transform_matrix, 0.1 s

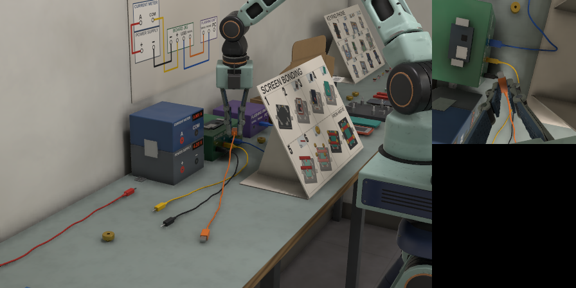R 540 -135 108, 4 -10 -99, -90 -44 1, 15. Base. Camera -245 1341 659, 47 -82 -34, -87 -50 0
matrix: 0.440 -0.897 0.042 0.540 -0.892 -0.442 -0.098 -0.135 0.107 0.006 -0.994 0.108; gripper: 0.015
base: 0.000 0.000 0.000

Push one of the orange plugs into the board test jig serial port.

matrix: 0.494 -0.868 0.048 0.541 -0.863 -0.496 -0.095 -0.156 0.107 0.006 -0.994 0.107; gripper: 0.000
